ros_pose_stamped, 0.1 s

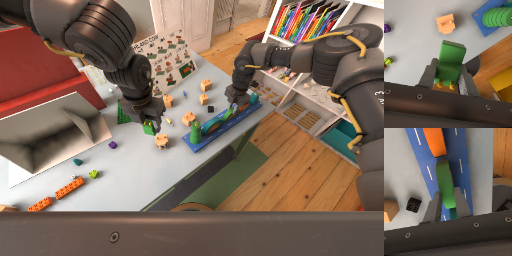R 621 -206 72, 1 0 -100, -79 -61 -1, 23. L 399 135 232, 0 0 -100, -24 -97 0, 38. Base. Head 0 55. Camera 122 0 622, 57 0 -82, 0 -100 0
right_pose: {position: {x: 0.6209, y: -0.2058, z: 0.0723}, orientation: {x: -0.897, y: 0.441, z: -0.002, w: 0.002}}
right_gripper: {position: 0.0233}
left_pose: {position: {x: 0.3994, y: 0.1348, z: 0.2320}, orientation: {x: -0.992, y: 0.122, z: 0.000, w: 0.001}}
left_gripper: {position: 0.0377}
base: {forward: 0.0000, left: 0.0000, turn_left: 0.000}
head: {pan: -0.001, tilt: 0.960}

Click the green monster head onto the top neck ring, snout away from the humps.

right_pose: {position: {x: 0.6211, y: -0.2058, z: 0.0721}, orientation: {x: -0.897, y: 0.441, z: -0.002, w: 0.002}}
right_gripper: {position: 0.0363}
left_pose: {position: {x: 0.3994, y: 0.1347, z: 0.2321}, orientation: {x: -0.992, y: 0.122, z: 0.000, w: 0.001}}
left_gripper: {position: 0.0000}
head: {pan: -0.002, tilt: 0.960}
